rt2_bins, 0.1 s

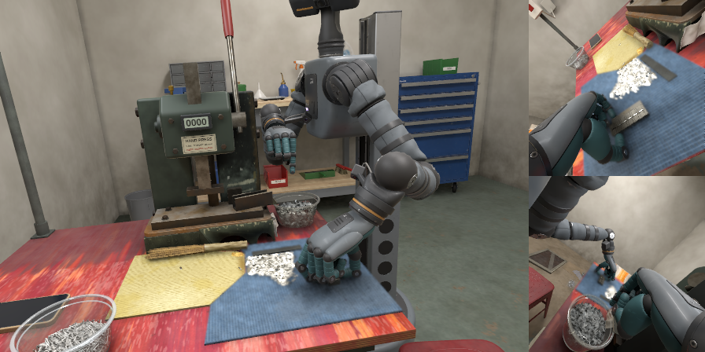R 224 188 133, 0 47 -88, 0 88 47, 0, tips 22 44 80, 18 48 124, 6 43 74, -10 40 66, -22 38 60. L 228 484 3, 0 -1 -100, -100 0 0, 19, tips 17 -23 107, 17 -70 108, 6 -43 75, -10 -40 66, -21 -39 60. Camera 392 971 344, -12 -96 -27, -99 15 -7

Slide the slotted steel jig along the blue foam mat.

0 128 128 128 128 128 128 255 128 128 128 128 128 128 128 128 128 128 128 128 128 128 128 128 128 128 128 128 128 212 128 127 128 128 127 128 128 128 128 128 128 128 128 128 128
